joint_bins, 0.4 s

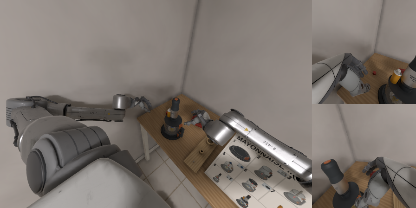R joints 67 19 -66 97 -152 53 -70, 557 246 238, -3 72 -69, 100 7 3, 80, tips 11 3 134, 26 99 136, 7 99 136, -11 43 71. L joints -39 75 3 127 9 -32 118, 453 505 203, 45 -43 -79, -72 -70 -3, 27, tips 15 -29 134, 26 -72 135, 7 -72 135, -11 -43 71. Torso joints 867. Base. Camera 112 66 724, 51 55 -65, 73 -68 0

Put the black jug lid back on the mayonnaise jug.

done
